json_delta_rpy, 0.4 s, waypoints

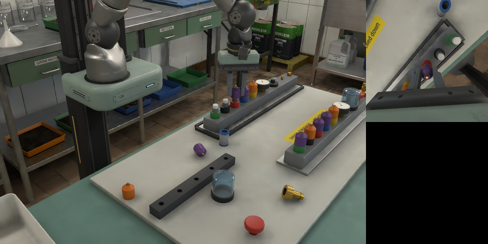R 525 112 105, 0 0 -100, -69 -72 0, 26. Camera 1079 -722 542, -59 65 -48, 74 68 0

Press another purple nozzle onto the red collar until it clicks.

{"arm": {"position": {"x": 0.0, "y": 0.0, "z": -5.1}, "grip": 0.00}}
